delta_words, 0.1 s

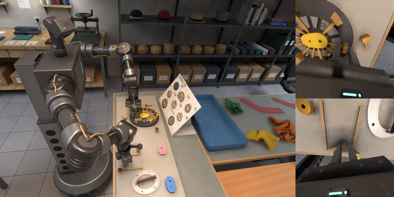R -72 865 509, 0 100 0, 46 0 -89, 20. L -53 851 912, 0 100 1, -100 -1 5, 24. Base. Camera 904, 4 61 79, 100 -7 0

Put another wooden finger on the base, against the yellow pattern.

R right 0 tipaway 0 close 11 L right 0 tipaway 0 open 5 B500500500
